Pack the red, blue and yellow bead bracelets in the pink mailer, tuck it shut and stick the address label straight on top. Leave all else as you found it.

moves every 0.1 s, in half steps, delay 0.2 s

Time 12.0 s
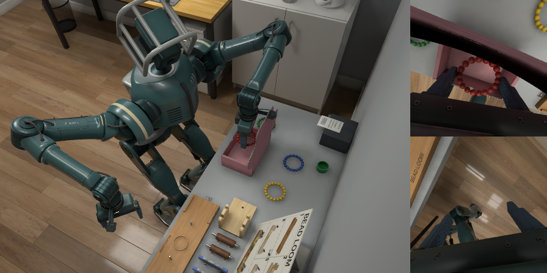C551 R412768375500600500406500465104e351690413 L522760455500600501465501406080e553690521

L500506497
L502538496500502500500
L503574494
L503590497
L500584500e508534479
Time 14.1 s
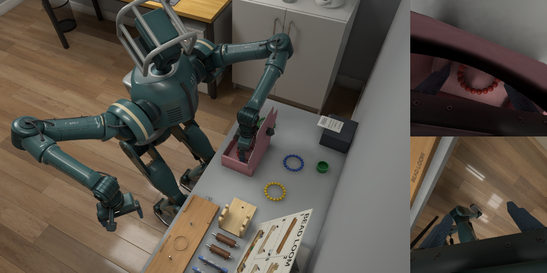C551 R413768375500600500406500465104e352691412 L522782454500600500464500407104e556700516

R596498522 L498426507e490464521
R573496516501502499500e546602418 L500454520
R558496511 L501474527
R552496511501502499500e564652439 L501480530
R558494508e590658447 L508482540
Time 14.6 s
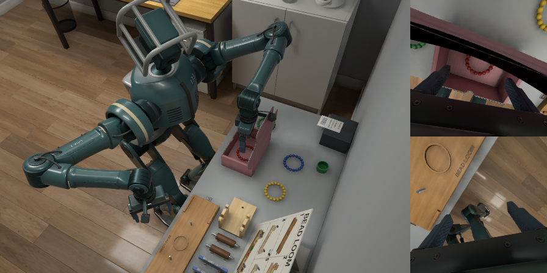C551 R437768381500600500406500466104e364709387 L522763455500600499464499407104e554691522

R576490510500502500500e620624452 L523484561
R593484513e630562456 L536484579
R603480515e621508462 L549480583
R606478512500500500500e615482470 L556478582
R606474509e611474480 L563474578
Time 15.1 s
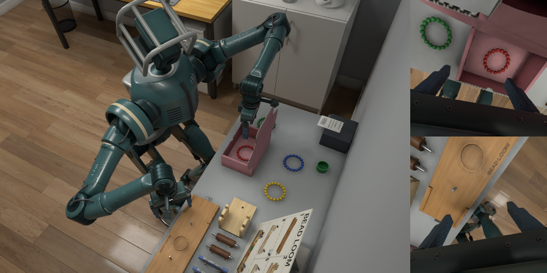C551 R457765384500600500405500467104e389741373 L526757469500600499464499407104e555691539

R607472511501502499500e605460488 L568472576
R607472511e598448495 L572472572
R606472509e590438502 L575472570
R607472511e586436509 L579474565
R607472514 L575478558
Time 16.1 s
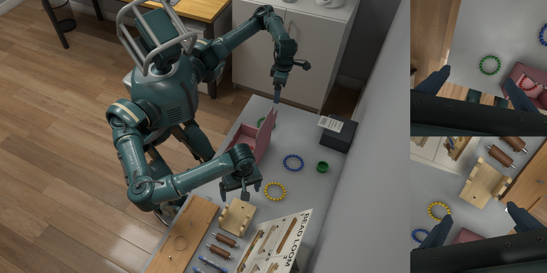C551 R511752390498600500405499470104e443714374 L558746501500600499464499407104e548705575

R594528549
R577552554503502497500
R561572555
R541590546501502499500
R525592534
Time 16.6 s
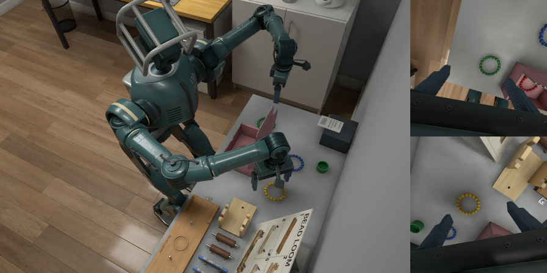C551 R537753400499600499404499471104e466713389 L558746501500600500464500407104e548705575

R509558519
R503520506
hold
hold
R500520500
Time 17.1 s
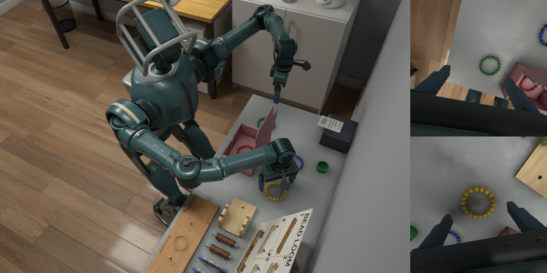C551 R545771409499600500404499472104e472721394 L558746501500600500464500407104e548705575

R500540500
R500548500500502500500
R500540500
R500534500
R500530500
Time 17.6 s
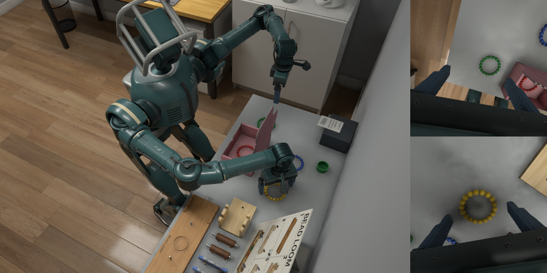C551 R545777409500600500404500472104e471724393 L558746501500600500464500407104e548705575

R500518500
hold
hold
R501500501
R500500500501500499473
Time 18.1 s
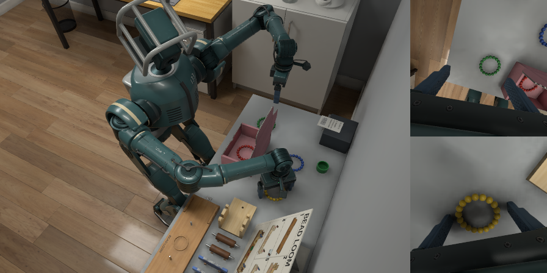C551 R545784409500600500404500473104e471727393 L558746501500600500464500407104e548705575

R500500500
R500500500500500500500
hold
hold
hold
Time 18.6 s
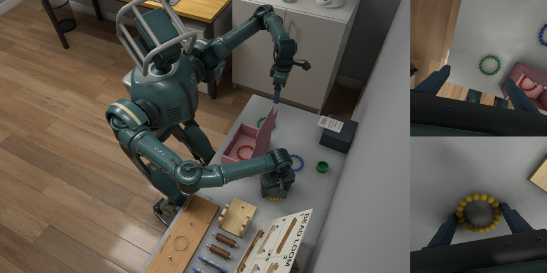C551 R545784409500600500404500473080e471728393 L558746501500600500464500407104e548705575

R500494500
R500462500
R499426499
R494404494500498500500
R490402487
R477408470500496500500
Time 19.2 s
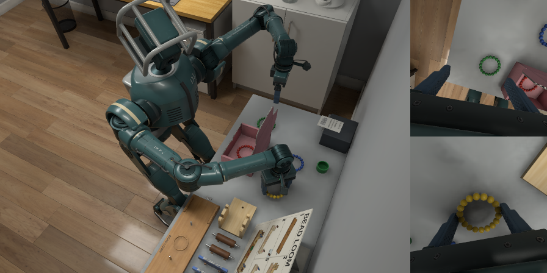C551 R545776409500600500404500473080e471723393 L558746501500600500464500407104e548705575

R459418454500494500500
R436436445500490500500
R419454447500488500500
R405472461500486500500
R399484478500484500500
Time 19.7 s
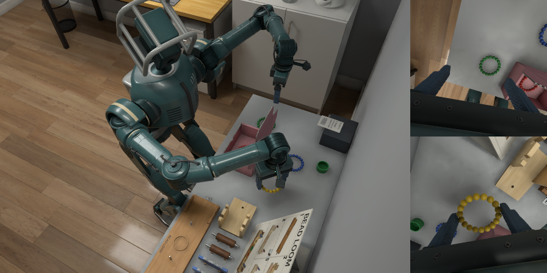C551 R536754400500600500405500468080e463713386 L558746501500600499464500407104e548705575

R395494503500480500500
R398502526500476503500e420496466
R410508553500474503500e435484479
R425512575500474503500e458488488
R444516592501474501500
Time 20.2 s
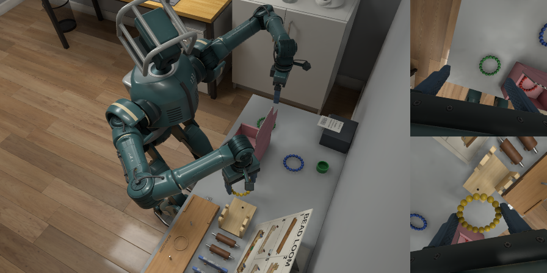C551 R510749397501600500412501453080e440712373 L558746501500600499464500407104e548705575

R465518602501474501500
R489520607501476501500
R510520609501478501500
R530518604501482501500
R546518597501484501500
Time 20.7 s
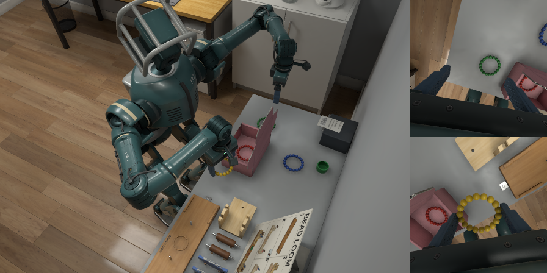C551 R497753420501600500425500433080e439711373 L558746501500600500464500407104e548705575

R560518589501486499500e589498559
R572518581501488499500e583498564
R582516571501488499500
R582514560501490499500
R553508535
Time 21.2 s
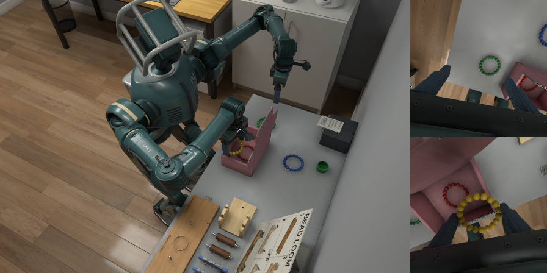C551 R510758445500600500436500423080e463710387 L558746501500600500464500407104e548705575

R520504512
hold
hold
R503534497500496500500
R504568496500494500500
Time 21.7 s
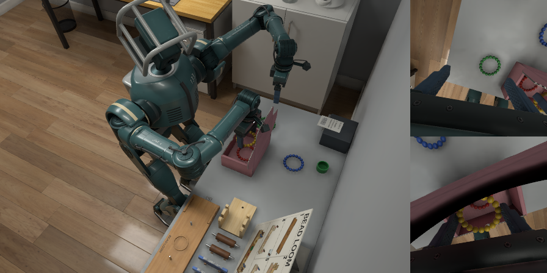C551 R522760454500600501439501421080e473711396 L558746501500600500464500407104e548705575

R503580497
R500570500
R499554501
R500536500
R501518499
